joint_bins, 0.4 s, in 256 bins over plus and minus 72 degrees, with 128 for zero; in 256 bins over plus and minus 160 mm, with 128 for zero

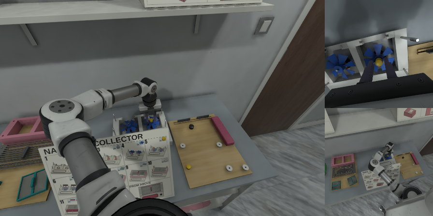R joints -36 96 107 89 83 74 128, 791 -70 65, -1 0 -100, 0 -100 0, 30. Torso joints 678. Base. Camera 250 -17 673, 70 -15 -70, -21 -98 0

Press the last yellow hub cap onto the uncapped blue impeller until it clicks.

127 133 124 132 124 132 126 68 128 128 128 128
